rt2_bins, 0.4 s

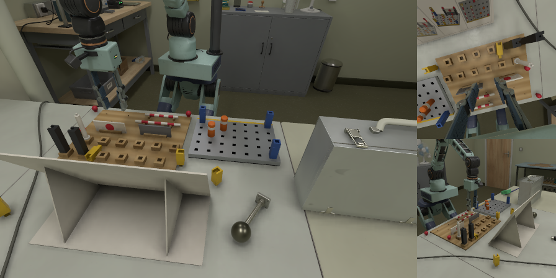R 542 -45 183, -7 -1 -100, 15 -99 0, 46. Base. Camera 1054 395 533, -76 -18 -63, -26 97 3

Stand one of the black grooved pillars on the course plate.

0 172 79 128 129 118 128 170 128 128 128
